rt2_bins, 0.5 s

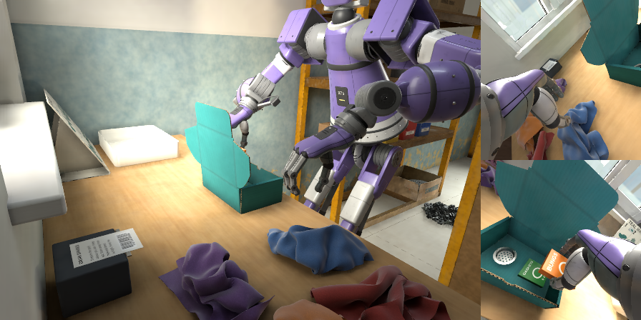R 439 -81 866, 6 0 -100, 100 0 6, 50, tips 15 13 124, 22 78 125, 4 78 125, -12 78 122. L 490 298 893, 9 -4 -100, -92 37 -10, 44, tips 15 -18 124, 21 -77 125, 4 -77 125, -12 -77 122. Base. Camera 932 722 1155, -51 -79 -33, -84 54 2

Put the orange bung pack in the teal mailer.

0 129 147 125 128 128 130 163 128 128 128 128 128 128 128 128 128 128 128 128 128 128 128 128 128 128 138 128 128 128 128 128 128 128 128 128 128 128 128 128 128 128
